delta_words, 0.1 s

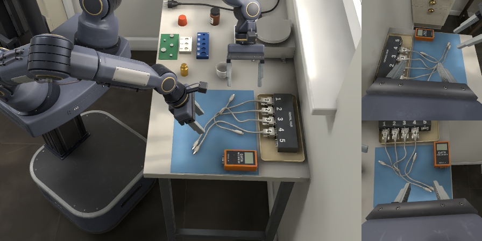R 22 1082 789, 47 88 0, 1 0 -100, 60. L 166 1048 911, -3 74 -67, -100 0 5, 85. Base. Camera 1189, -3 81 59, 100 3 0

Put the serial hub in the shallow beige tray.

done
